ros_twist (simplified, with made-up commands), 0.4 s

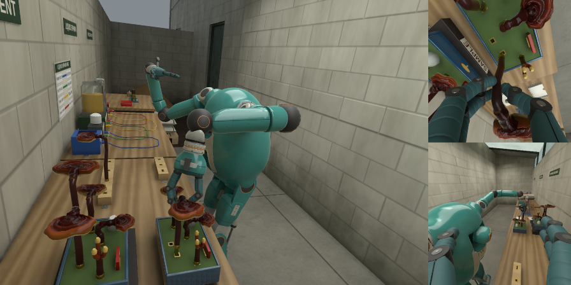R 302 -248 489, -18 98 -7, 98 18 2, 126, tips 0 -75 146, 12 74 147, -12 74 147. L 441 619 222, 24 24 -94, -80 60 -5, 5, tips 0 10 146, 12 -13 146, -12 -12 147. Base. Camera 634 1211 616, -40 -86 -31, -92 39 10

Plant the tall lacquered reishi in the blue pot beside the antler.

right_twist: {linear: {x: 0.000, y: 0.000, z: 0.000}, angular: {x: 0.00, y: 0.00, z: 0.00}}
right_gripper: {position: 0.126}
right_thumb: {thumb_x: 0.000, thumb_y: 0.000, thumb_z: 0.000}
right_index: {index_x: 0.000, index_y: 0.000, index_z: 0.000}
right_middle: {middle_x: 0.000, middle_y: 0.000, middle_z: 0.000}
left_twist: {linear: {x: 0.001, y: 0.000, z: -0.019}, angular: {x: 0.00, y: 0.00, z: 0.00}}
left_gripper: {position: 0.000}
left_thumb: {thumb_x: 0.000, thumb_y: 0.000, thumb_z: 0.000}
left_index: {index_x: 0.000, index_y: 0.000, index_z: 0.000}
left_middle: {middle_x: 0.000, middle_y: 0.000, middle_z: 0.000}
cmd_vel: {linear: {x: 0.000, y: 0.000}, angular: {z: 0.000}}
